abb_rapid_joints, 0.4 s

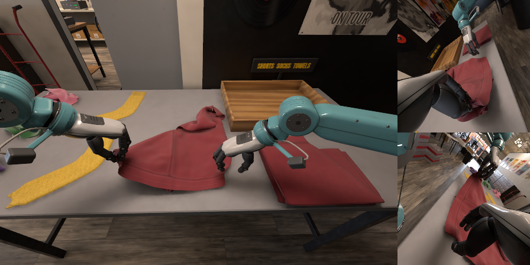R joints 95 49 -88 116 94 -53 -15, 453 -97 890, 0 0 -100, 19 98 0, 38, tips 15 21 124, 21 74 125, 4 73 125. L joints 115 70 -96 127 96 -56 2, 441 204 960, -1 0 -100, -57 82 1, 0, tips 14 -34 124, 21 -48 125, 4 -48 126. Torso joints 220. Base. Head 0 43. Camera 189 0 1278, 73 0 -68, 0 -100 0
T_ROB_R: MoveAbsJ [95.4,48.6,-88.4,115.6,94.0,-53.0,-15.4], vmax, fine, tool0;
T_ROB_R: g_MoveTo 37.6;
T_ROB_R: Set_thumb [15.2,20.8,124.3];
T_ROB_R: Set_index [21.3,73.6,125.1];
T_ROB_R: Set_middle [4.0,73.4,125.1];
T_ROB_L: MoveAbsJ [114.6,70.5,-96.0,127.3,96.0,-55.5,1.9], vmax, fine, tool0;
T_ROB_L: g_MoveTo 0.0;
T_ROB_L: Set_thumb [14.0,-34.5,124.3];
T_ROB_L: Set_index [21.0,-48.2,124.9];
T_ROB_L: Set_middle [3.7,-48.5,125.9];
Set_torso [219.7];
Set_base [0.0,0.0,0.0];
Set_head [0.0,42.9];

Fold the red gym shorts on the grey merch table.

T_ROB_R: MoveAbsJ [91.7,45.0,-89.6,112.6,92.9,-51.3,-20.5], vmax, fine, tool0;
T_ROB_R: g_MoveTo 37.9;
T_ROB_R: Set_thumb [15.3,20.5,124.4];
T_ROB_R: Set_index [21.2,73.1,125.2];
T_ROB_R: Set_middle [3.9,73.4,124.7];
T_ROB_L: MoveAbsJ [113.2,68.7,-96.7,128.2,92.7,-54.0,5.1], vmax, fine, tool0;
T_ROB_L: Set_thumb [18.7,-67.2,109.3];
T_ROB_L: Set_index [18.5,-27.7,114.0];
T_ROB_L: Set_middle [5.3,-36.0,118.7];
Set_base [-0.1,0.2,0.0];
